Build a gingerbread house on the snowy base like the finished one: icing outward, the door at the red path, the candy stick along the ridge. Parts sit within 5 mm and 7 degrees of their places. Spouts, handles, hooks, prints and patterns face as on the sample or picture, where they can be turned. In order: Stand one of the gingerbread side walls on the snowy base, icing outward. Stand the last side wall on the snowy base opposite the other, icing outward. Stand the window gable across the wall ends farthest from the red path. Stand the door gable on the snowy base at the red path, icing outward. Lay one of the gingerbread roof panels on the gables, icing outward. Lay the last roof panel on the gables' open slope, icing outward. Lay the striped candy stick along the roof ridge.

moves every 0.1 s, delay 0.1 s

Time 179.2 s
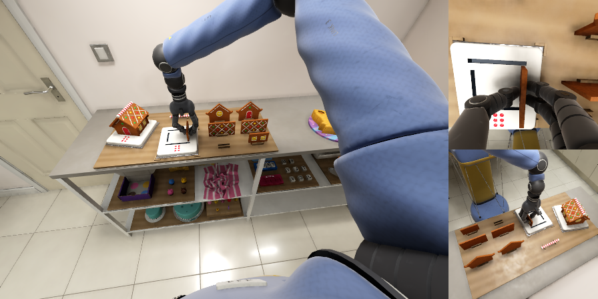C546 R456632416505600500599495513008t500482676i515513678m485513678e544497378

Rt500494500i500509500
Rt500497500
R500495498t500497500i500506500m500506500
R500488498t500494500i500508500m500508500
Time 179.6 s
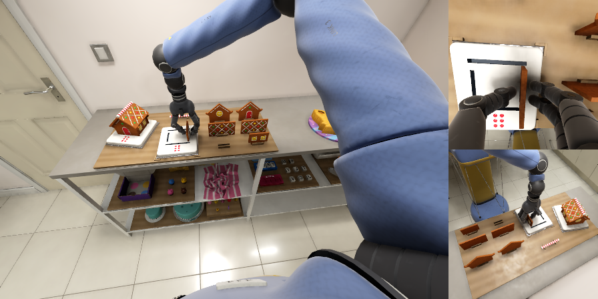C546 R456632416505600500599495513024t500475676i515522678m485522678e544496378

R500477499t500494500
R501464499
R507461497500503500500
R519470496500508500500
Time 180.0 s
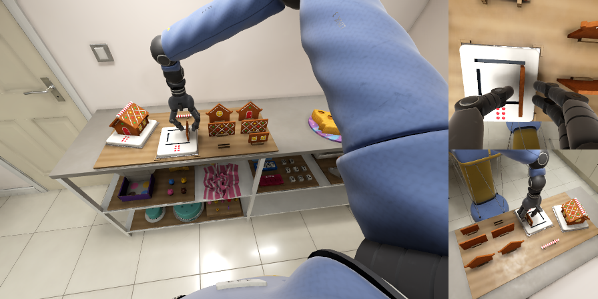C546 R457621416504600501599496513037t500469676i515529678m485529678e548489375

R530484496500513499500
R535491497500517499500e531498500
R534494496500518500500e531500500
R533495495499518500500
